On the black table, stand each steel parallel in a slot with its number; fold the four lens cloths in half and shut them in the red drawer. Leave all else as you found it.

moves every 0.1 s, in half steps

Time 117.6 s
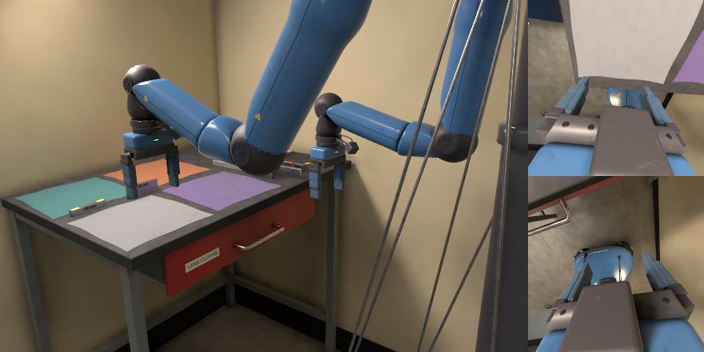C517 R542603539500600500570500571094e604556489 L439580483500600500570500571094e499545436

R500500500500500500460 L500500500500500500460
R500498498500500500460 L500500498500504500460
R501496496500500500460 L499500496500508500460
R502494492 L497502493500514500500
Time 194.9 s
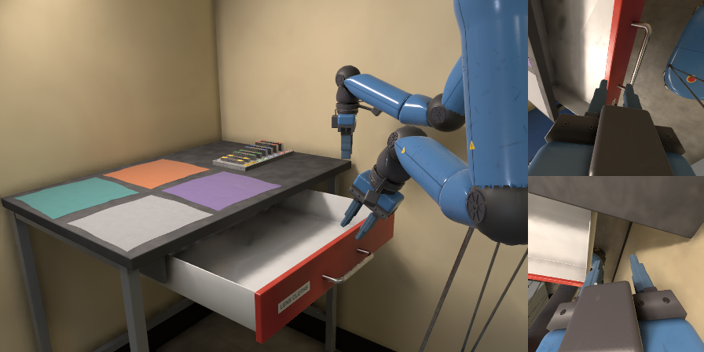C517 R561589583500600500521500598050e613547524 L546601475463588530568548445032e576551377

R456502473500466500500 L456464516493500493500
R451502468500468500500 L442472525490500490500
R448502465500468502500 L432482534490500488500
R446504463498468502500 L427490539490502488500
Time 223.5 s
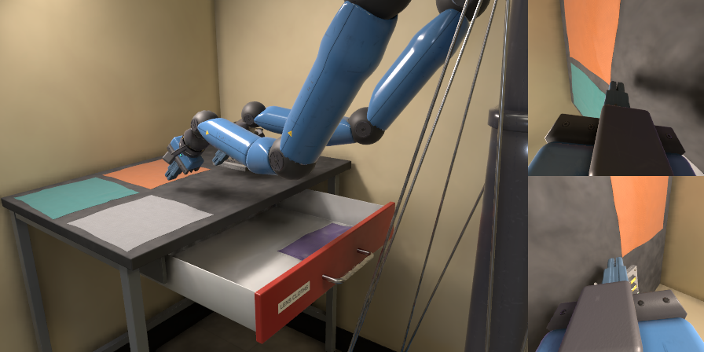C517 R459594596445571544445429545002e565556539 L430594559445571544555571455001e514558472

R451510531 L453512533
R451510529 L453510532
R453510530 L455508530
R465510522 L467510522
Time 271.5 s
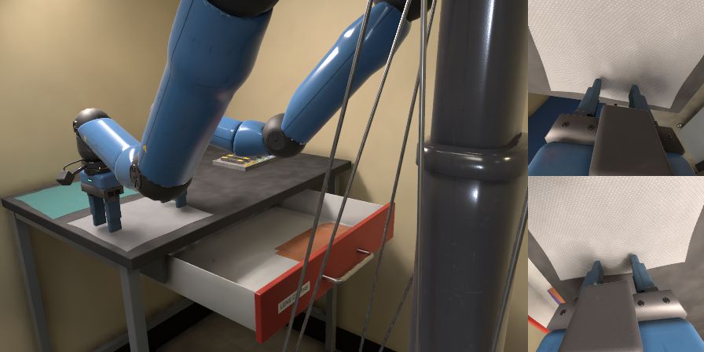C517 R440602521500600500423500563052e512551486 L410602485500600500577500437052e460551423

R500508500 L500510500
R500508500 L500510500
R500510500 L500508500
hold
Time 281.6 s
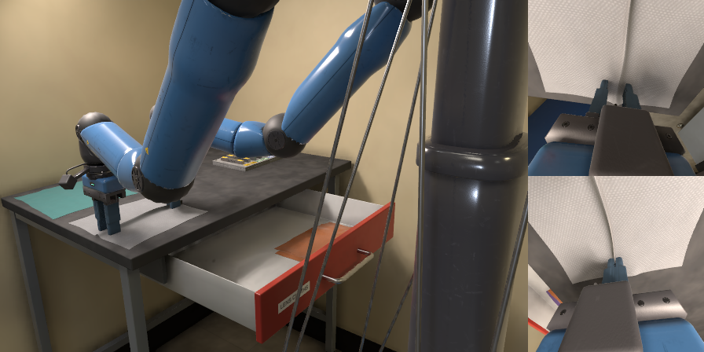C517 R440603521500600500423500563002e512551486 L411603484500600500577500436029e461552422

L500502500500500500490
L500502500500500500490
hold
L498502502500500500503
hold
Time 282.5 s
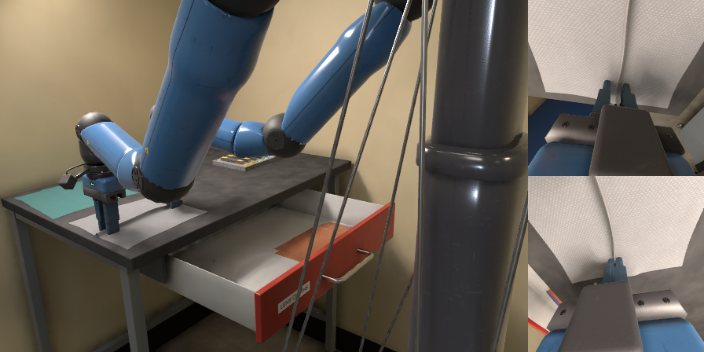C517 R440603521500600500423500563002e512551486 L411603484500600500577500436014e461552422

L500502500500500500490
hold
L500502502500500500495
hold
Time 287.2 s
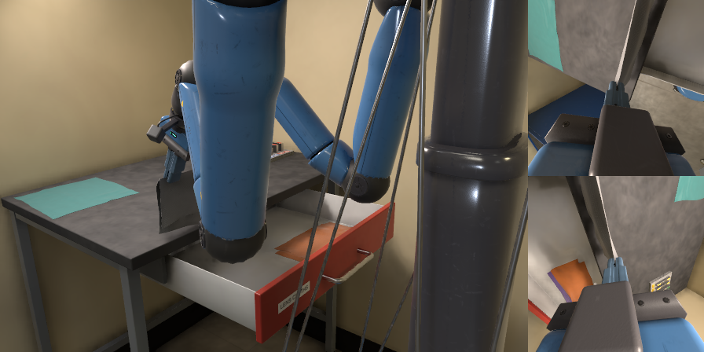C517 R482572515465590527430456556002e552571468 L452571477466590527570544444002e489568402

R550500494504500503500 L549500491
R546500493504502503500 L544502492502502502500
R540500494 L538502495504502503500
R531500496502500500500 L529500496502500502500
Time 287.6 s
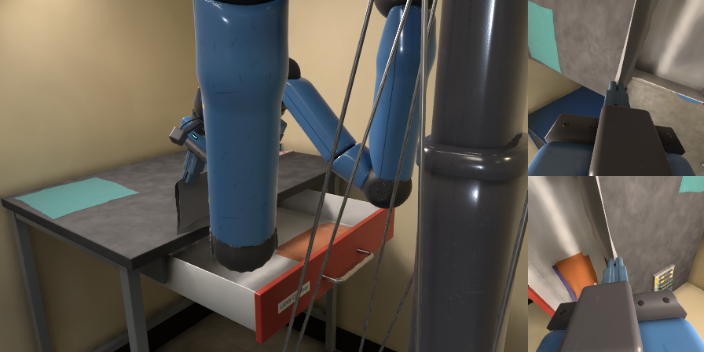C517 R491571513464589529431454556002e561572463 L461571476464589529569546444002e493570398

R521500498 L521500496
R510500500 L511500498500500500500
hold
hold
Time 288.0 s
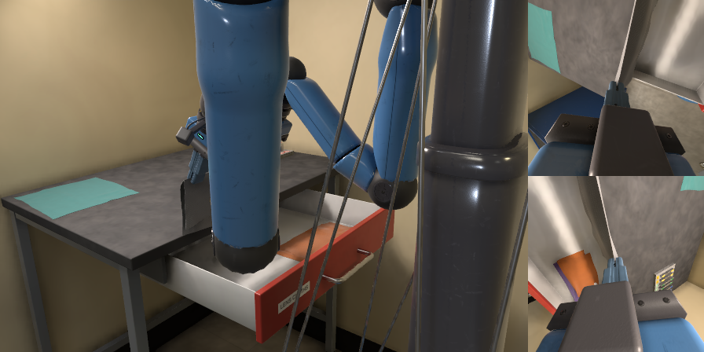C517 R493571513464589529431454555002e564572461 L463571476464588529569547444002e494570397

R500510500 L500510500498500498500
R502522500498500498500 L502522498496500497500
R502534498495500495500 L502532498495500495500
R502540498493500493500 L500540498495500493500
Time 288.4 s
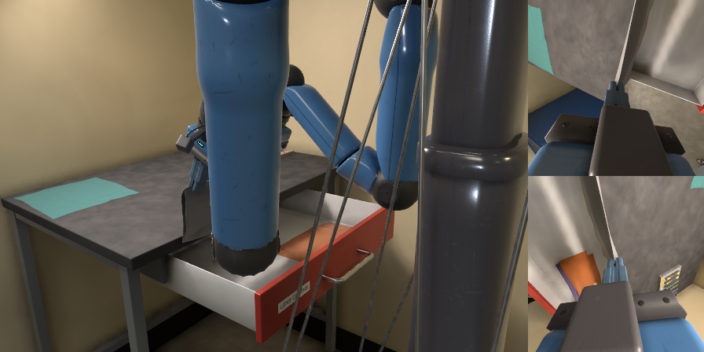C517 R494577513466590527430457557002e565572460 L463577475467591527570543443002e494570396

R502546498494500491500 L500548498493500493500
R502550498494500491500 L502552498494500491500
R502552498494500491500 L503552496494500491500
R504552499494500491500 L503550496494500491500
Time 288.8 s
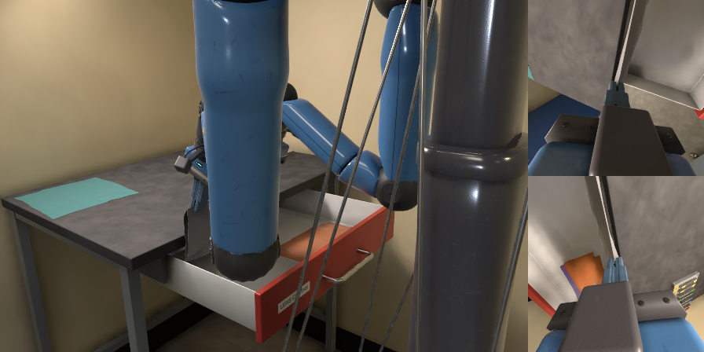C517 R494589512473594522427465559002e567572459 L464589475473594522573535441002e494571393

R505550497494500491500 L503550496492500490500
R503550496491500492500 L503550496491500492500
R505548497491500492500 L505548497493500493500
R507544495494500491500 L507544495494500491500
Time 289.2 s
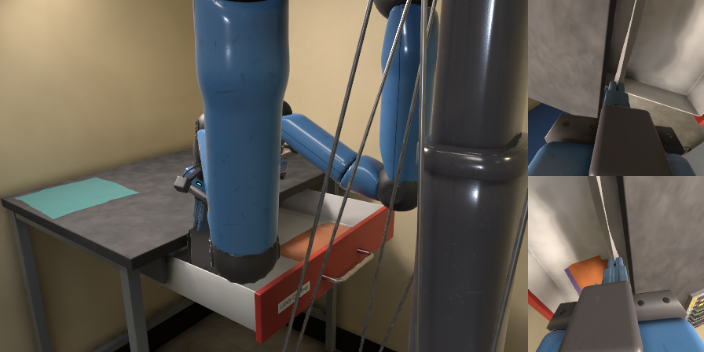C517 R495600512479597516425474561002e567572459 L465600474480597516575526439002e493571392

R510538492495500493500 L510538490493500493500
R512532490497500495500 L513532488495500495500
R516526489497500495500 L515528487497500495500
R519526485497500495500 L517526485497500495500
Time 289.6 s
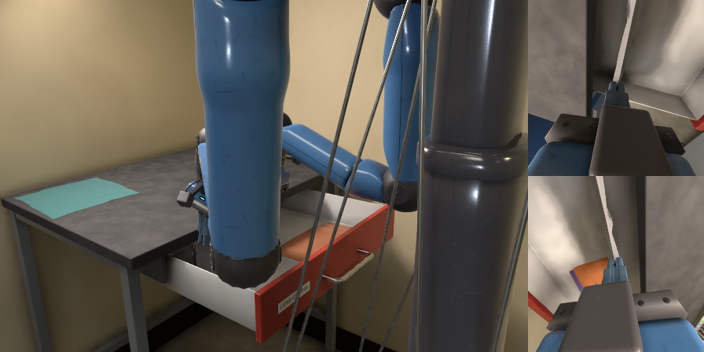C517 R498607509483598513424479561002e569572457 L468607472484598513576520439002e494571390

R519526485497500495500 L517526485497500495500
R519526485497500495500 L517526485497500495500
R519526485497500495500 L519524485497500495500
R519524485497500495500 L520524483495500495500
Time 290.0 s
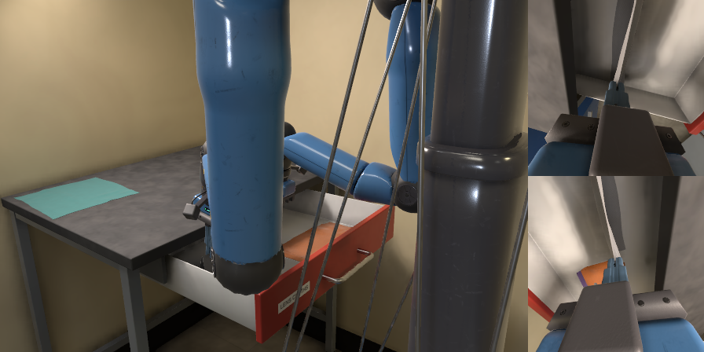C517 R502613506487599510423483562002e573572455 L472613469488599510577516438002e495572386

R519524485497500495500 L520526483
R519524485497500495500 L519526485496500497500
R519524485497500495500 L517524485497500495500
R519526485497500495500 L518524483497500495500
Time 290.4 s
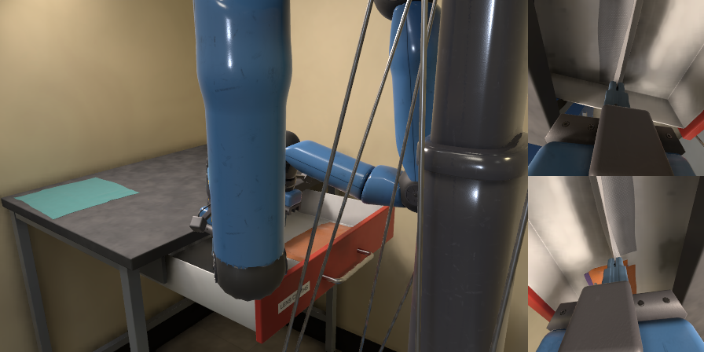C517 R506619502490599508423487562002e576571452 L476619465491599508577512438002e496572383

R519526485497500495500 L520524483497500495500
R519524485497500495500 L519524485497500495500
R520524483497500495500 L519524485497500495500
R520524483497500495500 L520526483497500495500
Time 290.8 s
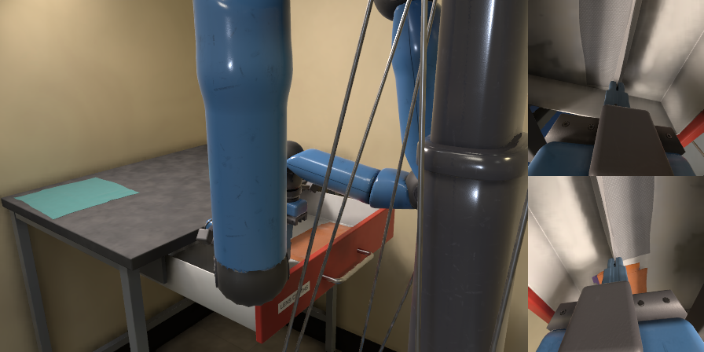C517 R510625499494600505422492562002e579570450 L481625462494600505578508438002e496572380

R519524485497500495500 L518526483496500497500
R519524485496500497500 L517524485496500497500
R519524485496500497500 L519522485497500495500
R519520485497500495500 L520520483497500495500
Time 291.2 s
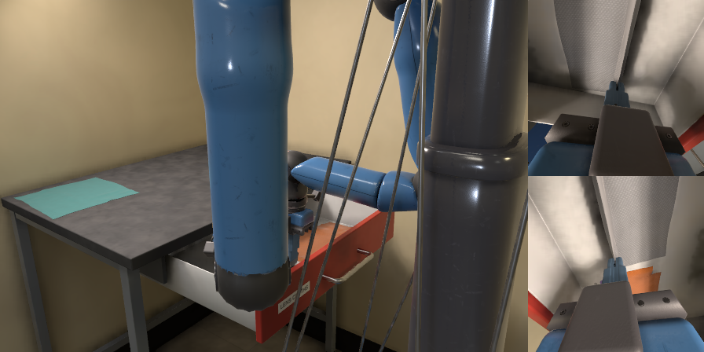C517 R515630496496600503422495562002e582570448 L485630458497600503578504437002e497572378

R517516487 L517516485496500497500
R514512489498500498500 L514512489
R514510489498500498500 L514510489498500498500
R514510489498500498500 L515510487
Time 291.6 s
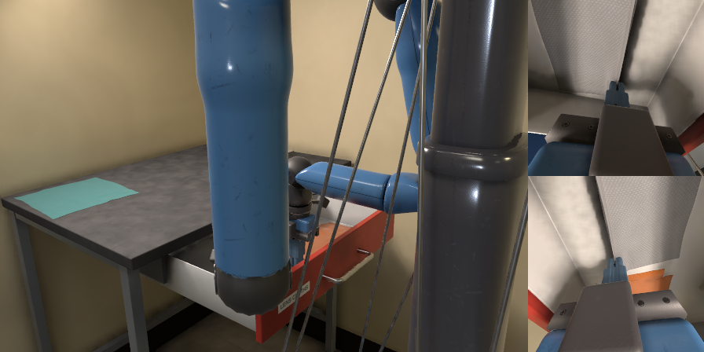C517 R518633493498600501422498563002e585569447 L488633456498600501578502437002e497572375

R517510487498500498500 L515510487498500498500
R517510487 L514510489498500498500
R514508489498500498500 L513508488498500498500
R512508492 L510508490498500498500
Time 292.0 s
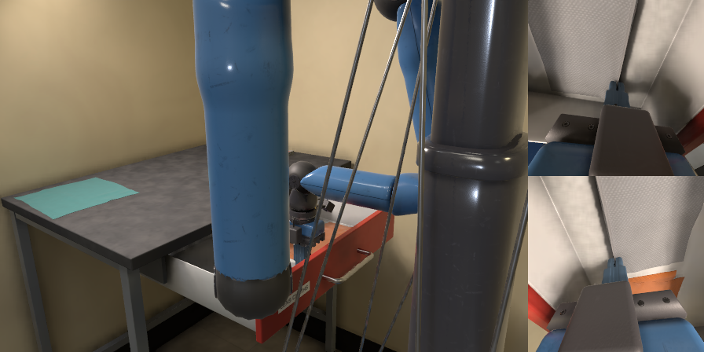C517 R521635490500600500422500563002e587568445 L491635453500600501578501437002e497572373

R507506495 L507504495
hold
L500500498
R500498500
R500498500500500500522 L500500500500500500522
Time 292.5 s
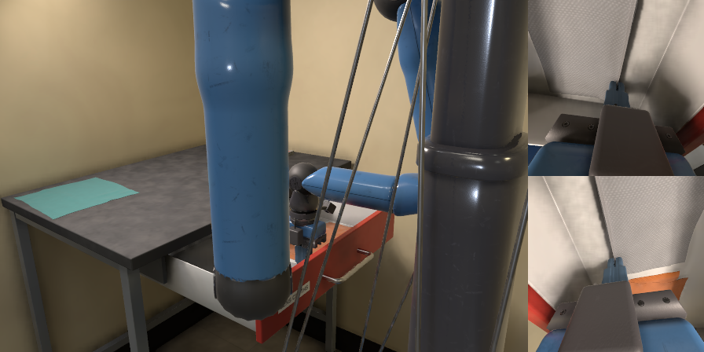C517 R522635490500600500422500563002e588568445 L492635453500600500578500437002e497572373

hold
hold
hold
hold
hold
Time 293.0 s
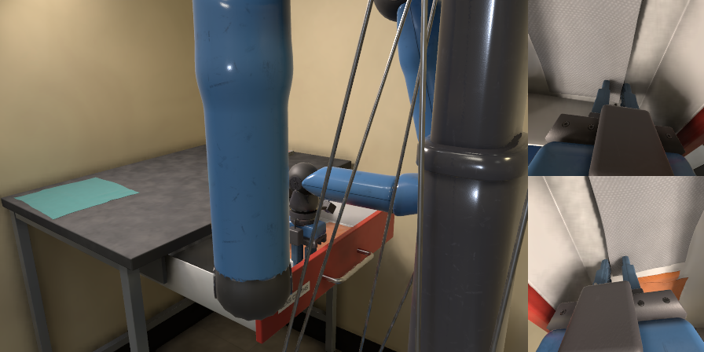C517 R522635490500600500422500563024e588568445 L492635453500600500578500437024e497572373

R500488500 L498486500
R498474500 L498474500
R498468500 L500468502
R500466502 L500466502
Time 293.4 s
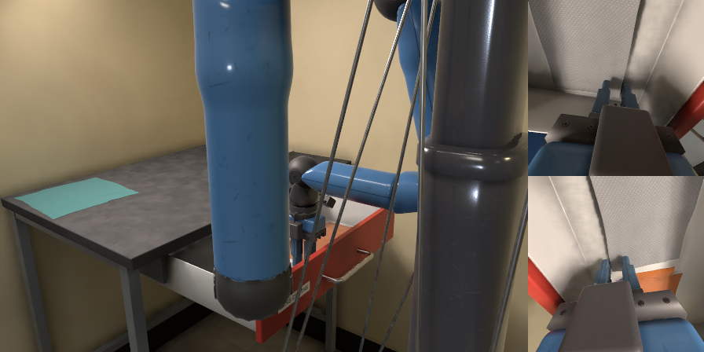C517 R522631490500600500422500563024e588568445 L492631453500600500578500437024e497572373

R497464504 L498464502
R495464503 L495464503
R490460508502504502500 L488460510502498502500
R483452515503506505500 L483452515503496505500
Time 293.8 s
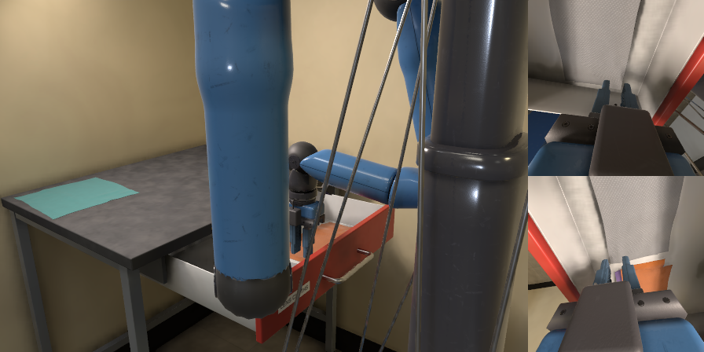C517 R520622491499600501423499563024e587568445 L490622454499600501578501438024e497572374

R473440521505506505500 L473440521505492507500
R464432528505508507500 L464432528507490507500
R458432528506512509500 L460432529507490507500
R456436526506514511500 L458436526506486509500
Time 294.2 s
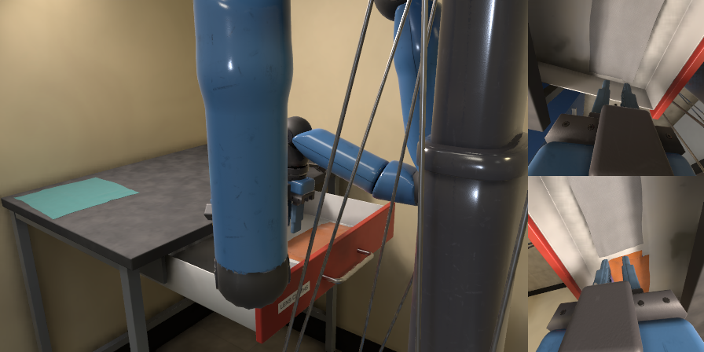C517 R513608497493600505428491568024e581570450 L483608459494600506582508443024e496572380

R460448519506522513500 L461448523511478508500
R462458515505530515500 L464458517515472507500
R461464511503532517500 L464464515515468507500
R459466510503532517500 L464466515515466509500
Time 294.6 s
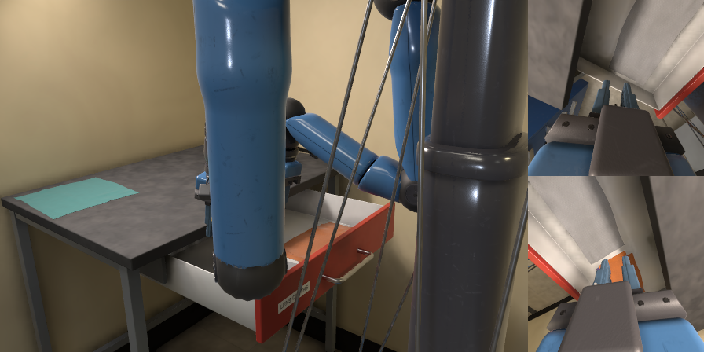C517 R504598500484598511445482581024e576571454 L474598464486598513591518463024e495572384

R459470512503532517500 L462470515515466509500
R456472516503532517532 L458474516515468507532
R454476517503532517500 L453476519517468507500
R447480518503530517500 L451478523517470507500
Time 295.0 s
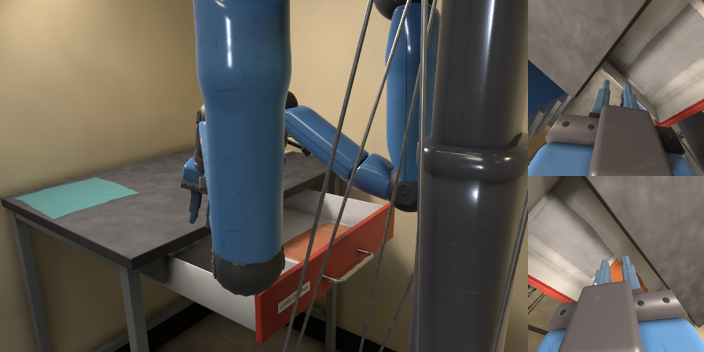C517 R494592504475595519470474592024e571572457 L465592468476595520596526490025e495572386

R436486524501528516500 L439486531516474503500
R424492534499524516500 L426492536516478499500
R417498537497522516500 L420498541516480499500
R417502537495522515500 L420504543514482501500
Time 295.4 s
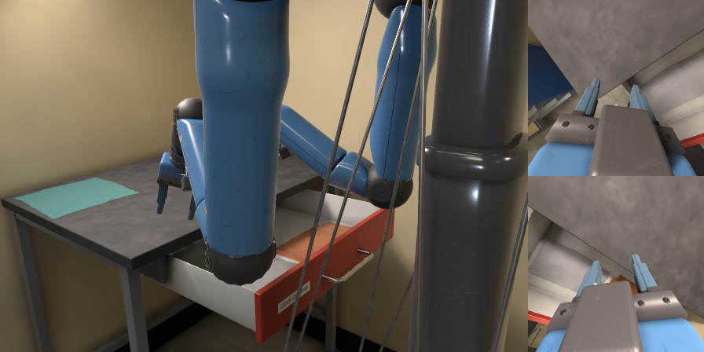C517 R478590510468592524492472596056e560572463 L449590475471592527596527511056e491571392

R419504537495520515500 L422506542514482501500
R421504537497520516500 L423504540516480499500
R421504537497520516500 L422504542516480499500
R421506537497520516500 L420504541516482499500
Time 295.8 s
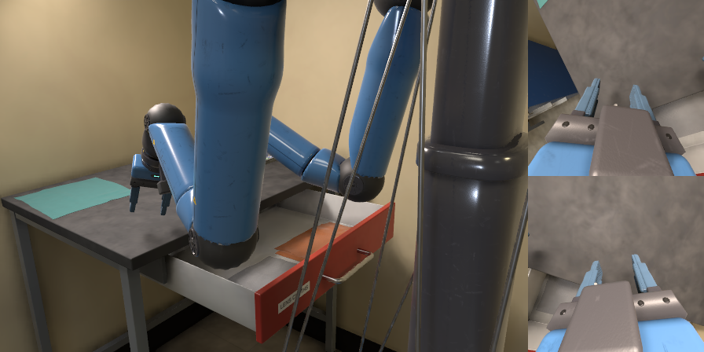C517 R460591519461588526510476596056e548570470 L432591485468589533593524528056e485569400

R421506537497522516500 L420504541516482501500
R421504537497522516500 L422506542516482501500
R421504537497520516500 L422506542516480499500
R421504537497520516500 L420504541516480499500
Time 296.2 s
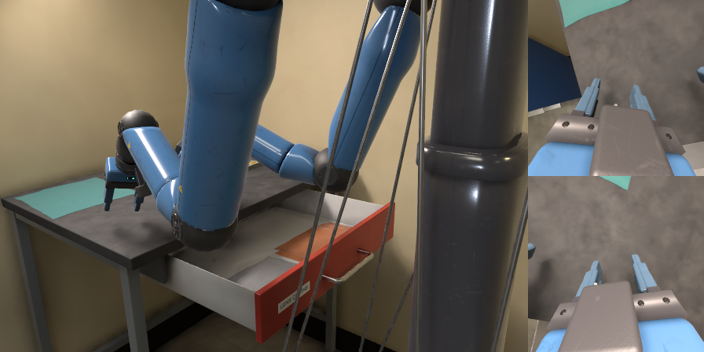C517 R442592527456585531529481594056e536566475 L414592494463585538588519544056e477565407

R421504539497520516500 L422504542516482499500
R421506539497520516500 L422504542516482499500
R421506537497522516500 L420504541514482501500
R421504537499522516500 L422504542514482501500
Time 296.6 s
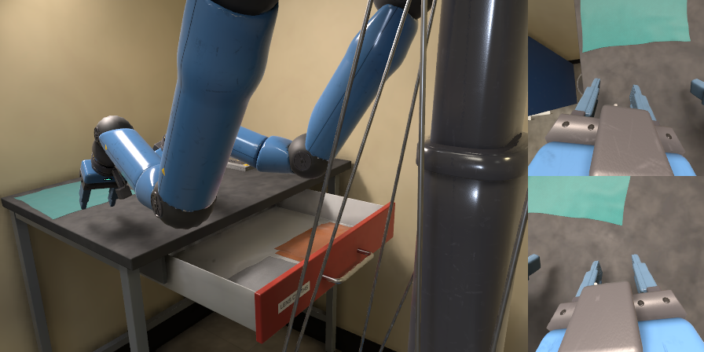C517 R424593536452580536546488588056e523560481 L396593504457580542580512558056e468559416

R421504537499520516500 L422504542516480499500
R425504538497520516500 L425504540516480499500
R430504535497520514500 L430504535514484501500
R439504531498516512500 L439504533512486500500
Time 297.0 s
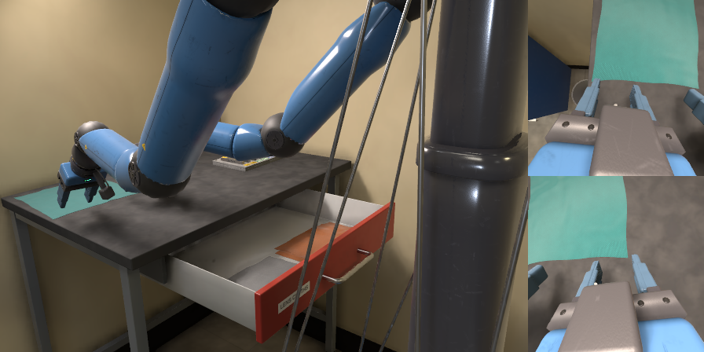C517 R407595545450575542561496579056e509549486 L379594512452576544571504570056e458549424

R455504522498512510500 L455506524510488500500
R473508513498508508500 L473508515506492499500
R486510507499504504500 L486508509504496501500
R493508505 L493508507
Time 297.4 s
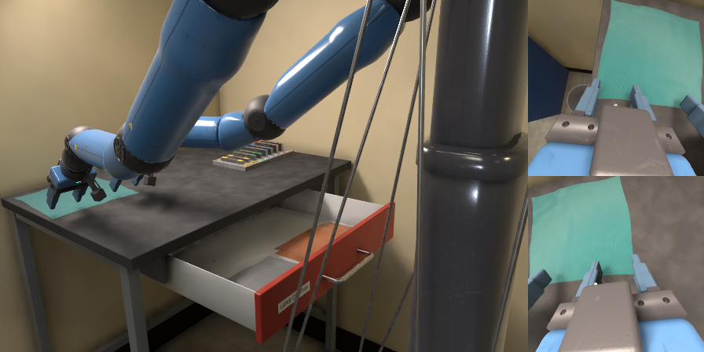C517 R399596548449573545566500575056e502541489 L371596516449573545566500575056e452541430

R495510503 L497512504
R498512502 L498512502
R498512502 L498512502
R500512502 L500510502
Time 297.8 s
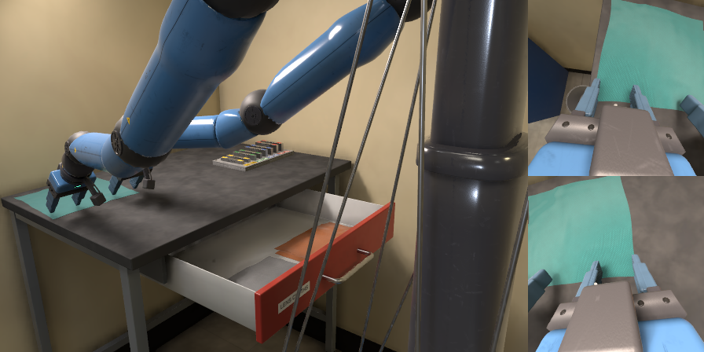C517 R399599549449573545566500575056e500538490 L370599517448573545566500575056e451539431

R500506500 L502506500
hold
hold
hold
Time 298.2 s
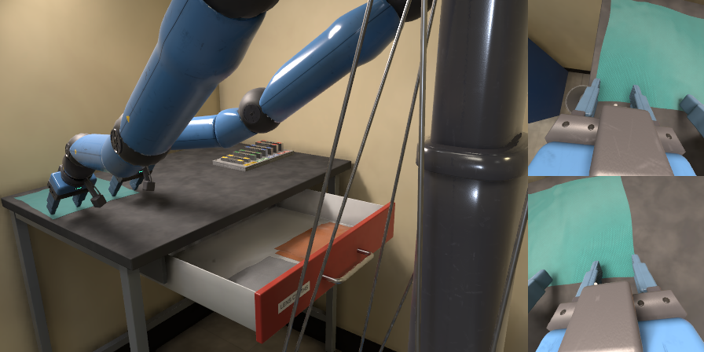C517 R398600549449573545566500575056e499538490 L370600517448573545566500575056e451538431

R500506502 L498506500
R498510502 L498510502
hold
hold
L500502500
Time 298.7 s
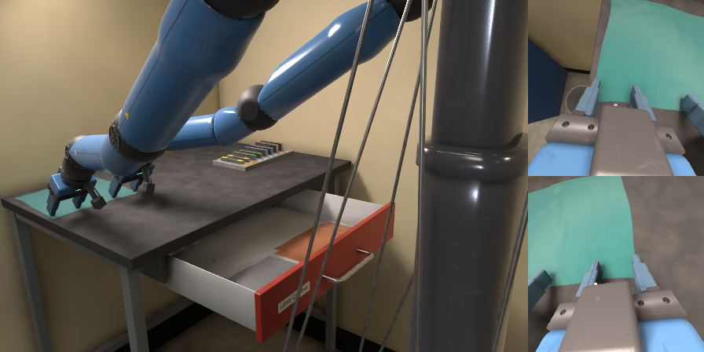C517 R398601549449573545566500575056e498536491 L370601517448573545566500575056e450537432

hold
R500502500500500500493 L500502500500500500493
hold
R498502498500500500490 L502502502500500498490
hold
R498502498498500500490 L502502502498500500490
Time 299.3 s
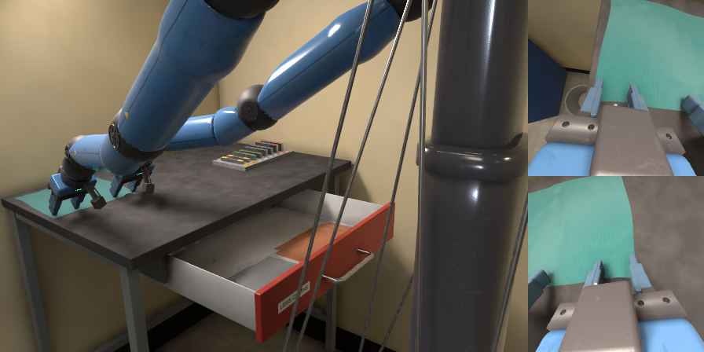C517 R398601549448573545566500575039e498536491 L370601517449573545566500575041e450537432

R498502500498500500494 L504502503
R500502500500500500490 L502502502500500500495
R498502498500500500490 L502502502
R498502500500500500490 L500502500500500500496
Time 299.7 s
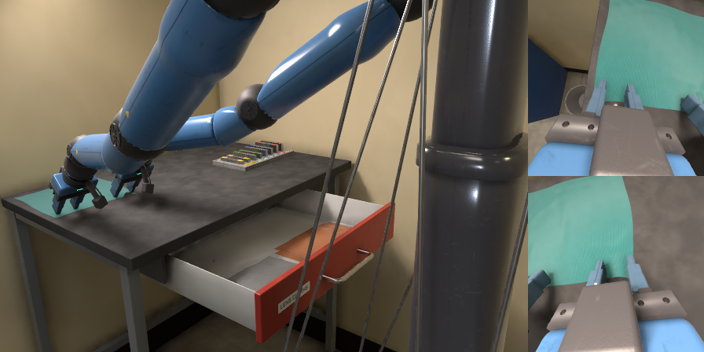C517 R398601549448573545566500575040e498536491 L371601518449573545566500575031e450536433

R498502498500500500490 L500502502
R498502498500500500492 L500502502500500500495
R498502500 L502502502
R498502500500500500490 L502502500500500500495
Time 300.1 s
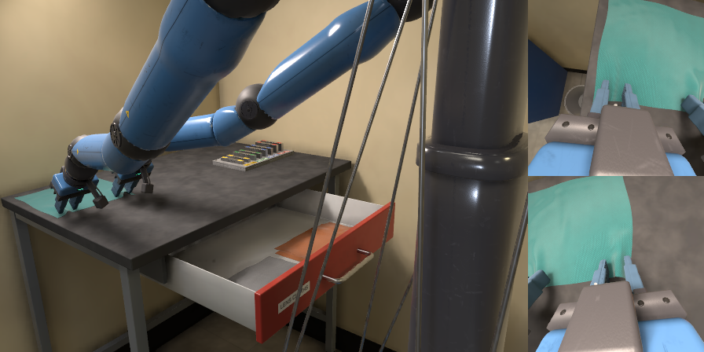C517 R398601548448573545566500575030e498536490 L371601518449573545566500575022e450536433

R496502497500500500490
L500502502500500500495
R498502500498500498497
R498502500498500500490 L502502502498500500496
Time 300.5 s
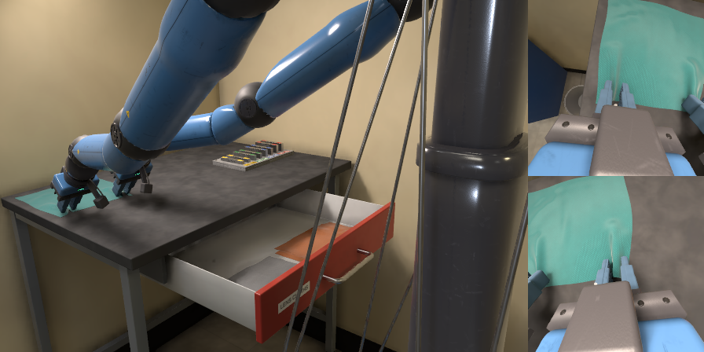C517 R397601548449573545566500575020e497535491 L371601519448573545566500575013e450536433

R496502497500500500490
L502502502500500498496
R498502498500500500497 L502502502
L502502502500500500497
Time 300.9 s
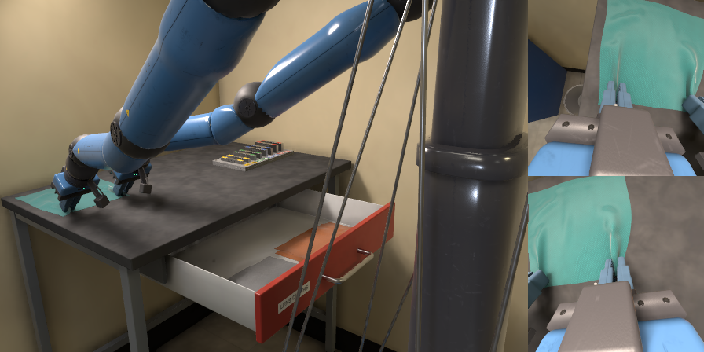C517 R397601548449573545566500575010e497534490 L372601519449573545566500575002e450536433

R498502498
R498502498500500500495
R496502497 L503502505
R496502497498500500495
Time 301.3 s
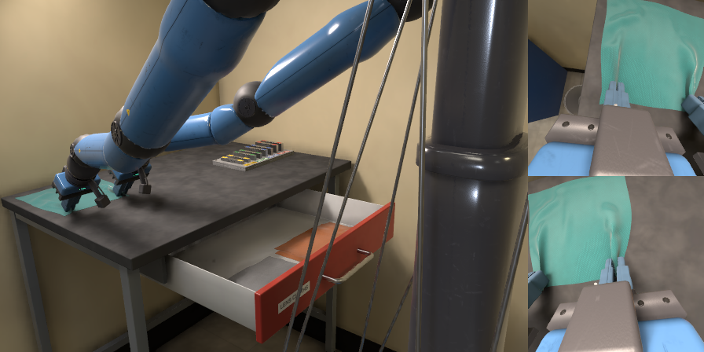C517 R396601547449573546566500575009e496534490 L372601519448573545566500575002e450536433

R498502498498500500495
hold
hold
R505498497 L505496497
R512492492 L510492492
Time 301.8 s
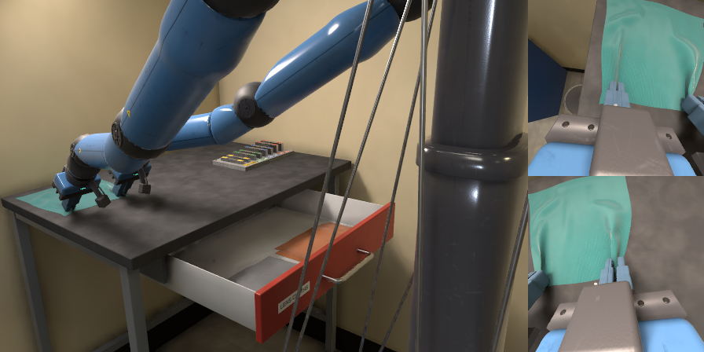C517 R397601547449573545566500575009e497535490 L372601519449573545566500575002e451537433

R516488491 L514488489
R521488488 L519488485500500500500
R528494483498498498500 L526492481498500498500
R535498478497498495500 L533496476497500495500
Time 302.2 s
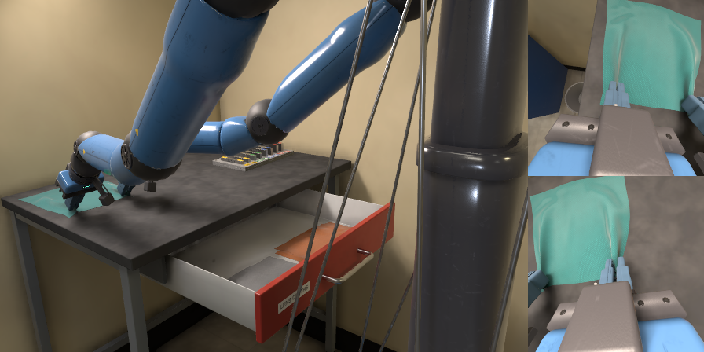C517 R402599544449574544566500575009e504544487 L377599515449574544566500575002e456545428

R540500475497500495500 L540500473497500495500
R546500472497500495500 L547502470497498495500
R549500471497498495500 L549500469497498495500
R549500471495498495500 L549500467495498495500
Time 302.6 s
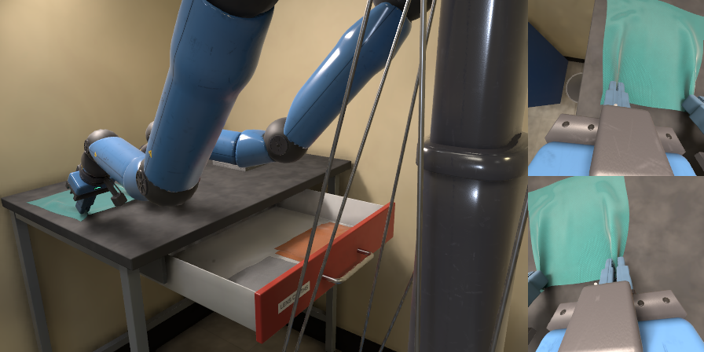C517 R411599538451577542565500576009e514554482 L387599509452577542565500576002e463554421

R549500471495500495500 L549500467495498495500
R549502469495500495500 L549502469495500495500
R549502471497498495500 L547502468495500495500
R549502471497498493500 L547500468497498495500
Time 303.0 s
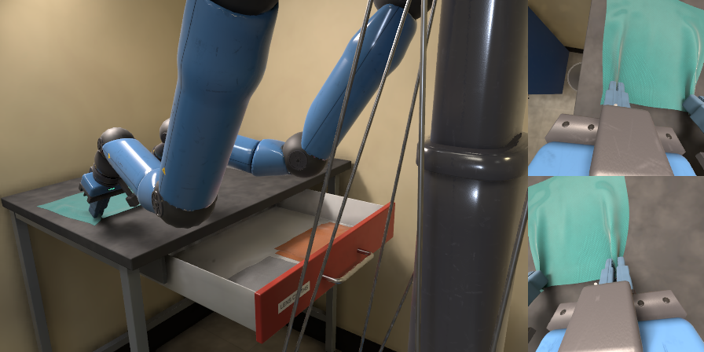C517 R422599531454580539564500576009e523561478 L398599502455580539565500576002e470560414

R549500471495500493500 L549500469497498495500
R549500471495500495500 L549502467495500495500
R549502471495500495500 L547502467495500495500
R549502469495498495500 L547500467495498495500
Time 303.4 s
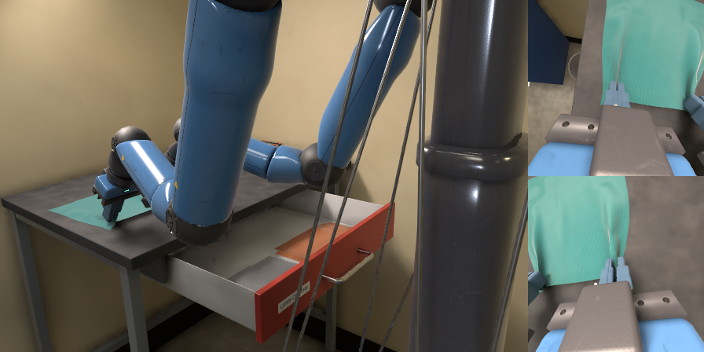C517 R433599524457583535564500577009e531565474 L409599494458583536564500577002e477565407

R549500469497498493500 L547500467495498495500
R551500471497500493500 L547500467495498495500
R551502471495500495500 L547500468495498495500
R549502471495498495500 L547502468495500495500
